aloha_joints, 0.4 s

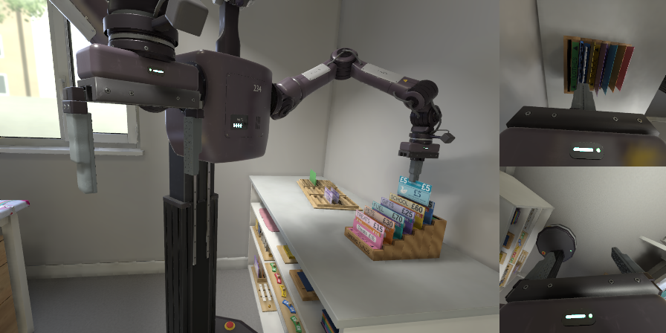R joints 18 135 -9 130 -68 40 127, 319 -383 1134, 0 0 -100, 0 -100 0, 110. L joints -37 133 11 87 -56 35 75, 494 466 1024, 0 0 -100, -66 -75 1, 0. Torso joints 761. Base. Camera 582 -519 1198, -63 76 -19, 76 64 4
[-0.654, 2.325, 0.193, 1.519, -0.980, 0.609, 1.314, 0.00, 0.309, 2.361, -0.152, 2.270, -1.189, 0.703, 2.221, 1.00, 0.761, 0.000, 0.000, 0.000]

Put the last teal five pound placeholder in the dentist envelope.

[-0.722, 2.322, 0.203, 1.478, -0.938, 0.597, 1.313, 0.00, 0.310, 2.361, -0.153, 2.271, -1.189, 0.703, 2.221, 1.00, 0.761, 0.000, 0.000, 0.000]
